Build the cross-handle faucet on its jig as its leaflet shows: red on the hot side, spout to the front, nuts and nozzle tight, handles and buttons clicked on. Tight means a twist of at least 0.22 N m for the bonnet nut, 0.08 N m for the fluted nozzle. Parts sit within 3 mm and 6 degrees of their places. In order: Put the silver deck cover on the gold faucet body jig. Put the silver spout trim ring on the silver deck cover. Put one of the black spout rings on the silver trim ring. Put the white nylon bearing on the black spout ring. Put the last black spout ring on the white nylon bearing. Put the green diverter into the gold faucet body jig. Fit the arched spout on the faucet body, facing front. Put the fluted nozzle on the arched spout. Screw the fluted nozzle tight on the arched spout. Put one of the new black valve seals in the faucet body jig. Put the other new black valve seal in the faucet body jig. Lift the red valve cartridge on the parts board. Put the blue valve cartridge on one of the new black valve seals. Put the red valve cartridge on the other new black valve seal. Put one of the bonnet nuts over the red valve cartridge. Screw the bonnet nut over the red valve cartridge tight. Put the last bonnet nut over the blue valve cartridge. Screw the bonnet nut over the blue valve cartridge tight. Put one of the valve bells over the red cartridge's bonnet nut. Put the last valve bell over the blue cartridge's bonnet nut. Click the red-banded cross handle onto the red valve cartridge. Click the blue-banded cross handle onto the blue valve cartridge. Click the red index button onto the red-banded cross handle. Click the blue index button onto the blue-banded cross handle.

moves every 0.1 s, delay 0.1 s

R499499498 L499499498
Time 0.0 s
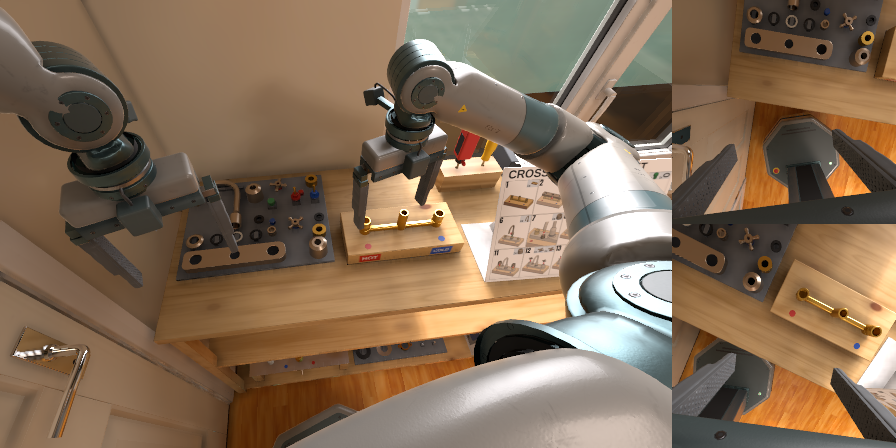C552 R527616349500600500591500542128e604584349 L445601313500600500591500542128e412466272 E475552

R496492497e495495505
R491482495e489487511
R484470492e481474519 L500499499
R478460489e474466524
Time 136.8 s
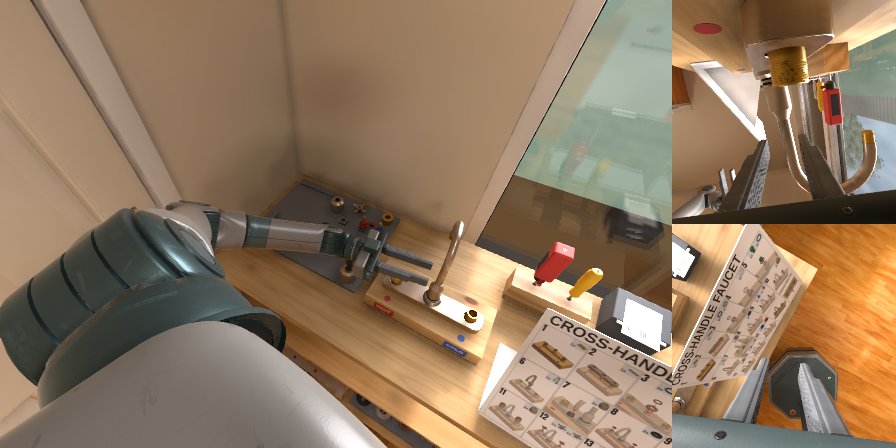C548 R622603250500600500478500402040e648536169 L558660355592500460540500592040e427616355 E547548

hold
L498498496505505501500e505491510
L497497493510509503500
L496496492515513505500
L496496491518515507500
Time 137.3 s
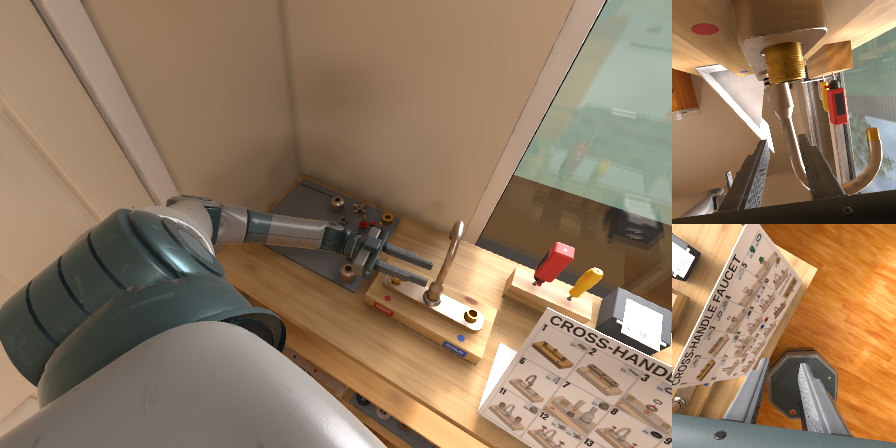C548 R622603250500600500478500402040e648536169 L557659354589504455545495589040e428614357 E547548

L495496490519516507500
L495496490520516508500
L494496490520516508500
L494495491520516508500
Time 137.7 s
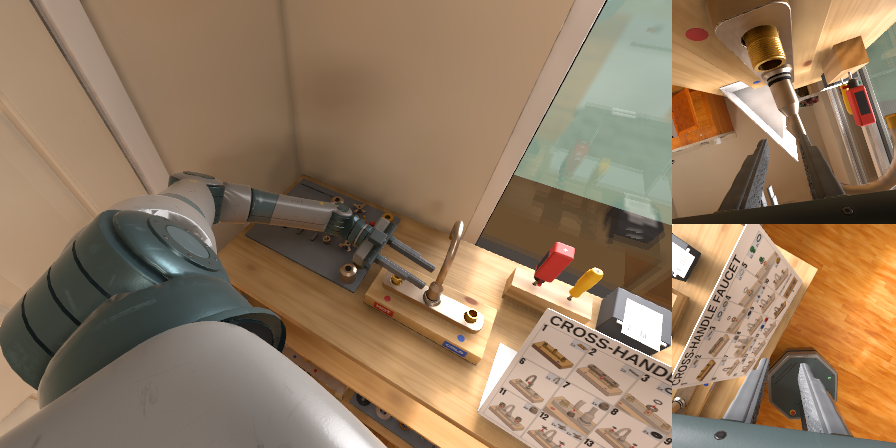C548 R622603250500600500478500402040e647536168 L556659351581518445558484580040e430606365 E547548

L493495492520517507500
L493496492519517507500
L493496492519517508500
L493496493520516508500
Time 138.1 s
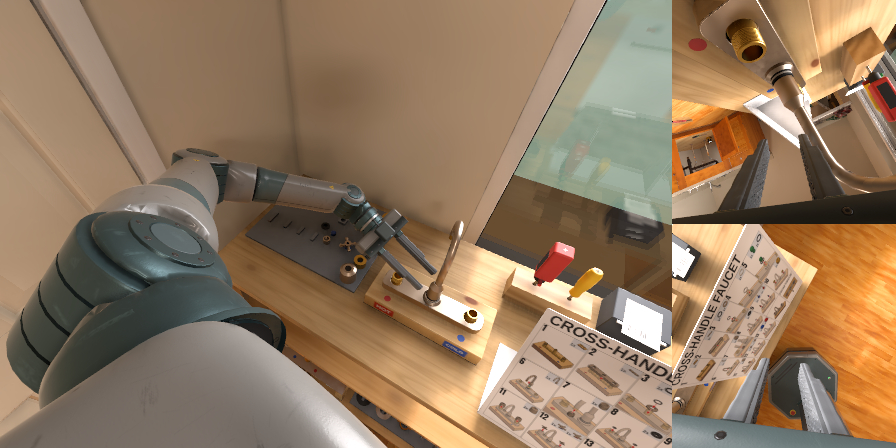C548 R622603250500600500478500402040e648536168 L554657348567539437574472561040e433597371 E547548

L494495493520516508500
L494496493520516507500
L496496494520517507500
L498496495520517508500e527479514
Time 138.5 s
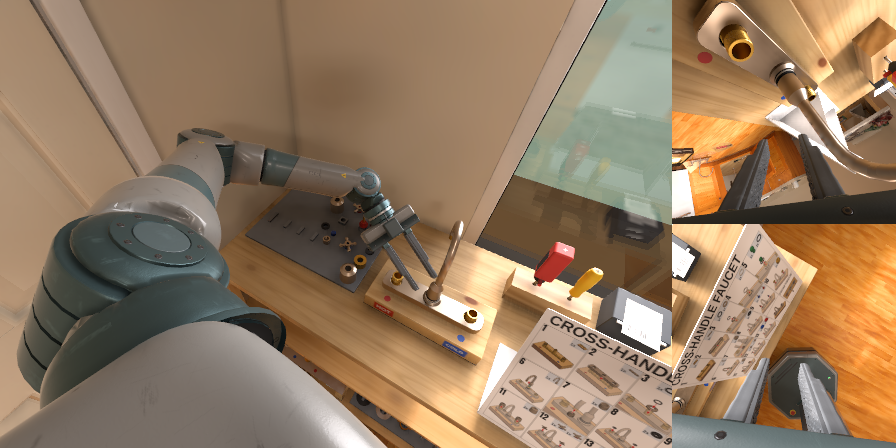C548 R622603250500600500478500402040e647536168 L552656346552557437585467541040e437589376 E547548

L501496495520517508500e531481513
L504496496520516508500e533482512
L505496497519516508500e536483511
L506496497519516507500
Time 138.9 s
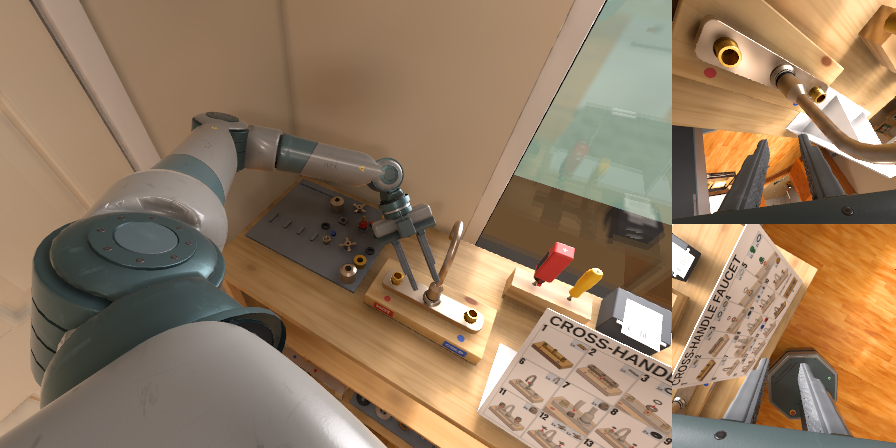C548 R622603250500600500478500402040e647536168 L553656345536574443593468518040e445583379 E547548

L506495498520516507500
L507496498520516507500
L507495498520516508500
L507495498520516508500
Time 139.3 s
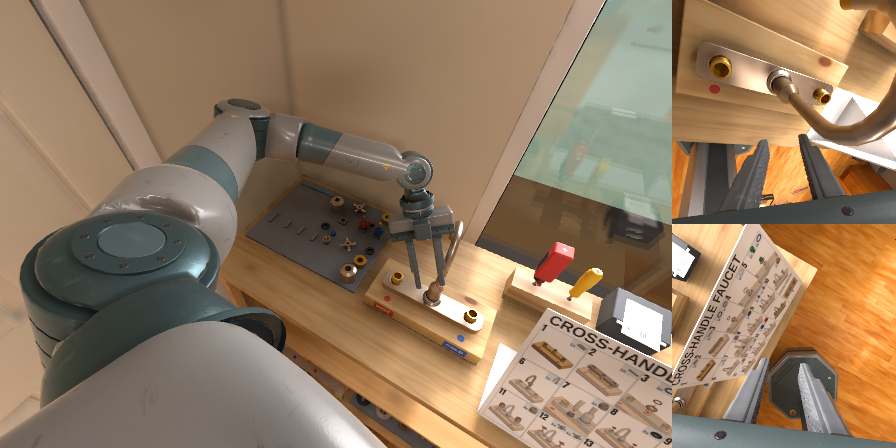C548 R622603250500600500478500402040e647536168 L555655344523585453596473498040e456578382 E547548

L507494498520517508500
L507494499520517507500
L507494499520516507500
L507493500519516507500
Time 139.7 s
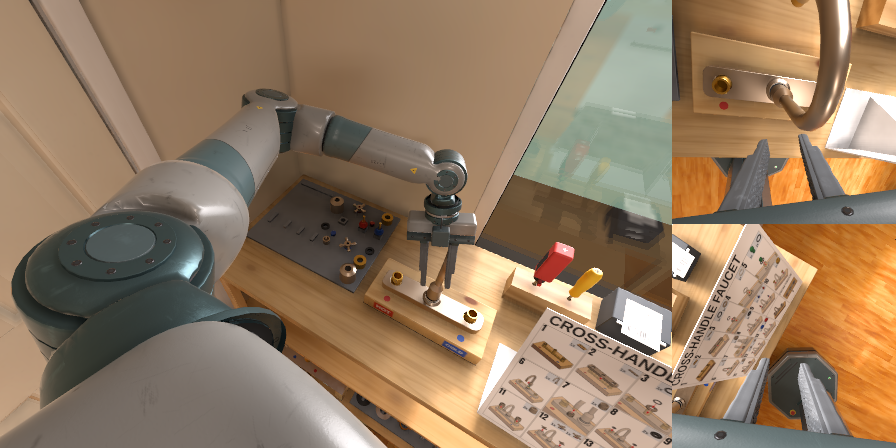C548 R622603250500600500478500402040e647536168 L557654344509595470596484476040e469574383 E547548

L506494500518514507500
L506494501515512506500
L507497506510508504500
L508500513506505502500
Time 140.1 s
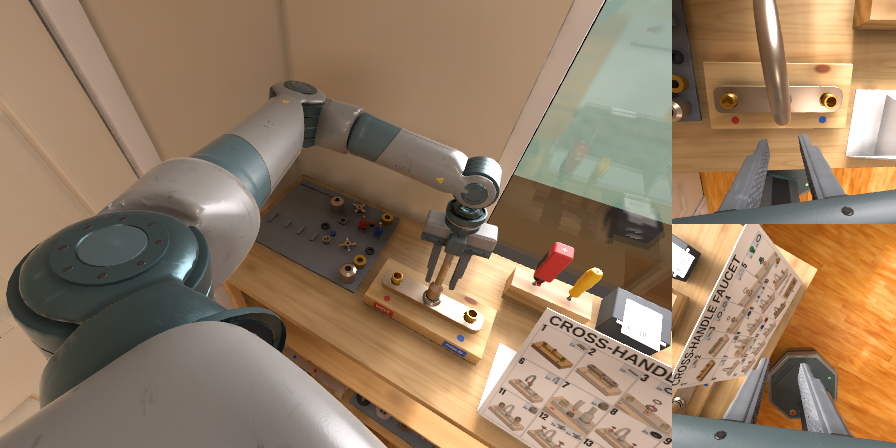C548 R622603250500600500478500402040e647536168 L559652344497599490591498458040e482570383 E547548

L509502519
L509503522
L509503521
L508503519
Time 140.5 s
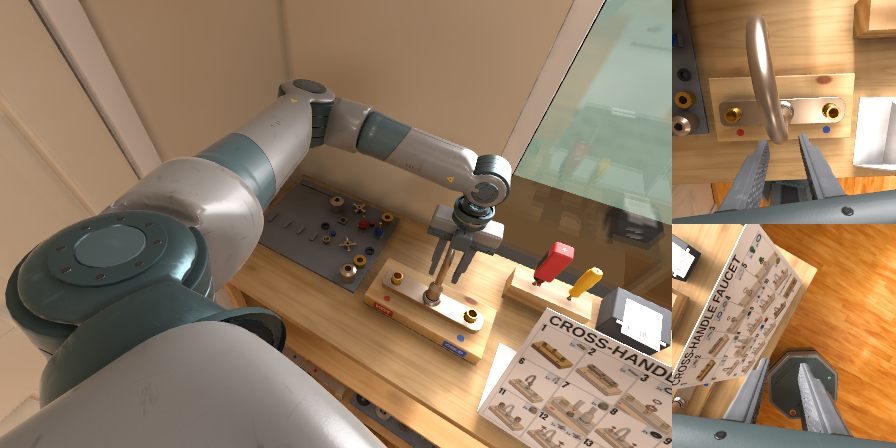C548 R622603250500600500478500402040e647536168 L563652350496600494589501455040e486569382 E547548

L506502513
hold
hold
L499499500500500500480
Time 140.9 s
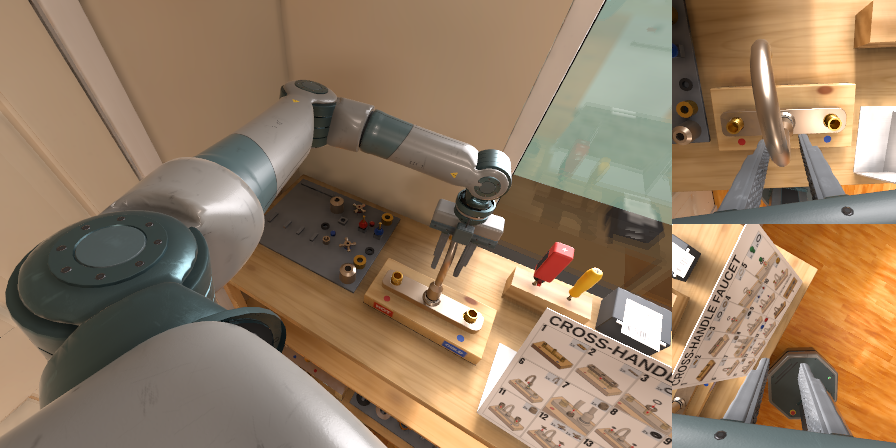C548 R622603250500600500478500402040e647536168 L565653354496600493589501455040e487570382 E547548

hold
hold
hold
L499499500500500500487
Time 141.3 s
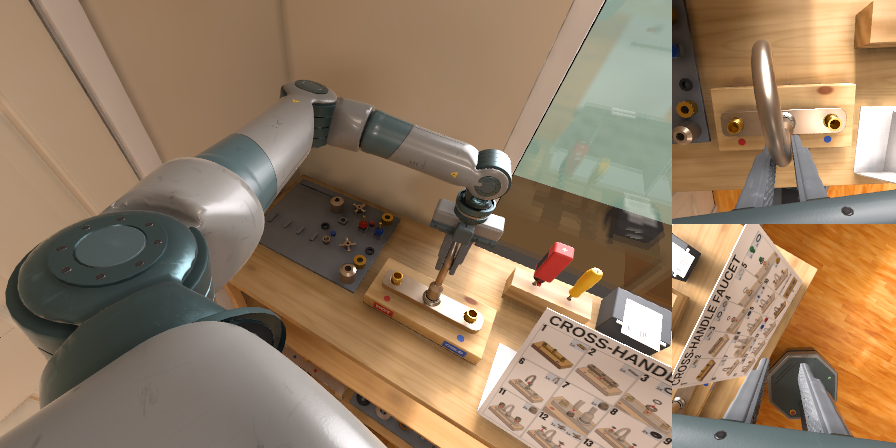C548 R622603250500600500478500402040e647536168 L565653354496600493589501455020e487570382 E547548

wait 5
L498499500
hold
hold
L497497499502499499500
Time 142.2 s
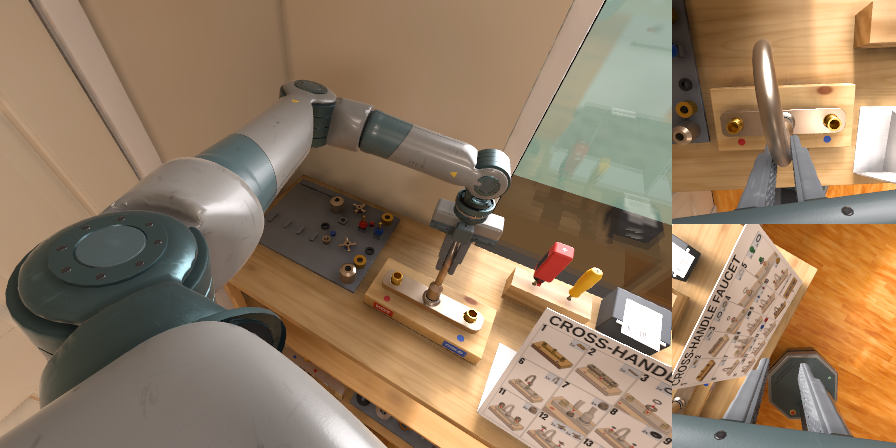C548 R622603250500600500478500402040e647536168 L565653354496600493589500455018e486570382 E547548

L496495497504499498500
L496493495506498498500
L496493495506495498500
L496494496504483499500
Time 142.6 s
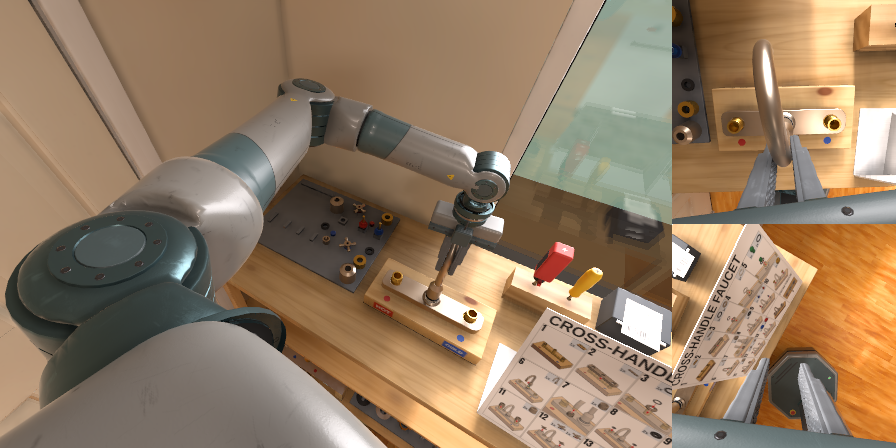C548 R622603250500600500478500402040e647536168 L564652353498600497590500456018e486569382 E547548

L497496497502469500500e500500500
L497498499501458500500e502502499
L498499499500452500500
L498499499500451500500
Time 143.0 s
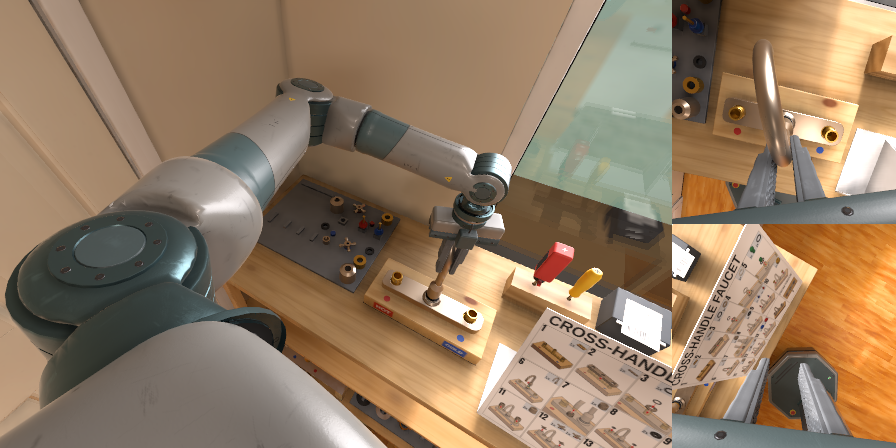C548 R622603250500600500478500402040e647536168 L564651353500600499599500487018e485569382 E547548

L498499499500450500500
L498498499500450501500
L498498499500450501500
L498499499500450501500
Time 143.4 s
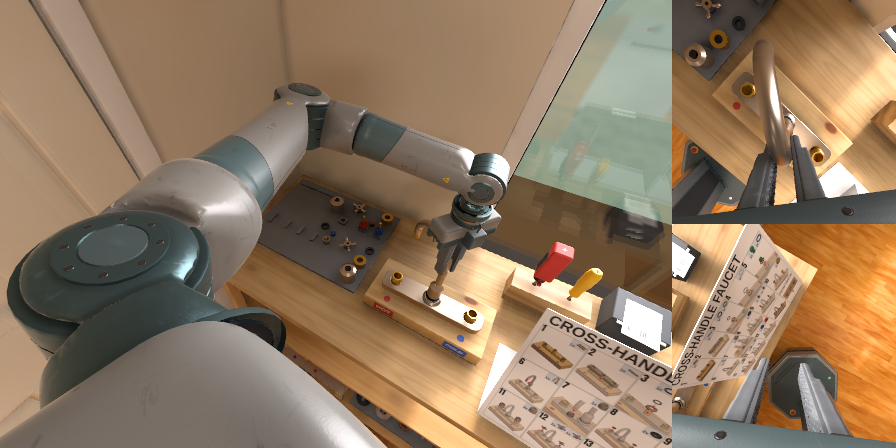C548 R622603250500600500478500402040e647536168 L563651353500600499592500540018e484571382 E547548

L498499499500450500500
L498499499500450500500
L498498499500450500500
L499499498500450500500e500505499
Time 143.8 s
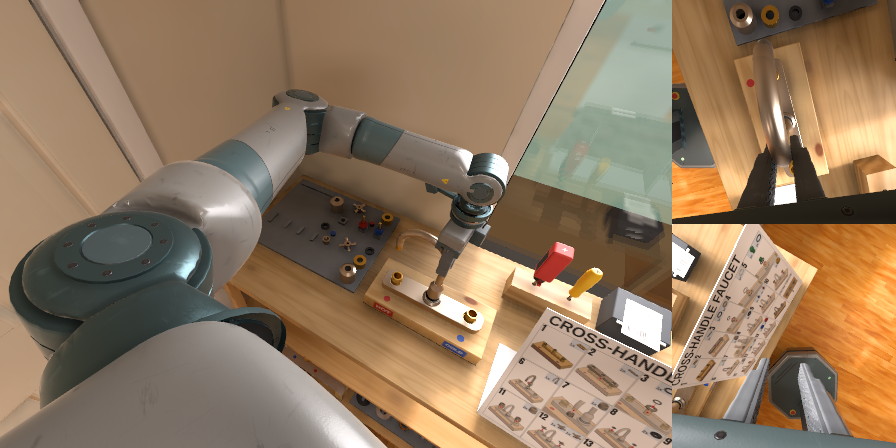C548 R622603250500600500478500402040e647536168 L563652352500600499558500582018e483574381 E547548

L499499498500450500500
L499499498500450500500
L499498499499450500500
L499498499499450500500
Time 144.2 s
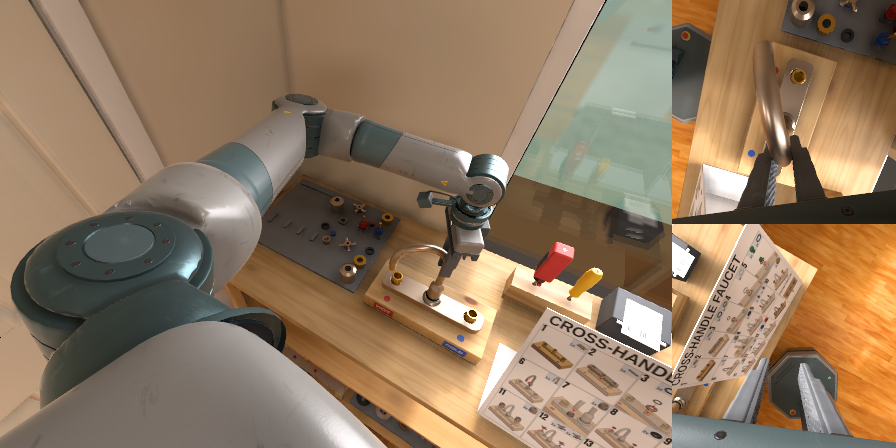C548 R622603250500600500478500402040e647536168 L563652352501600500507500600018e483575381 E547548

L499499499499450500500
L499499498500450500500
L500499499500449500500
L500499499500449500500
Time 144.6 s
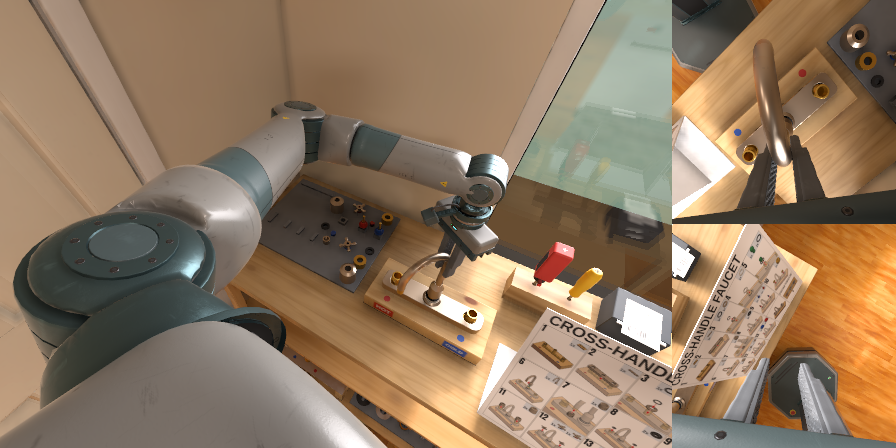C548 R622603250500600500478500402040e647536168 L563651352501600500455501589018e482578380 E547548

L500499499500452500500e502506498
L499501499500465500500
L499503499
L499505499
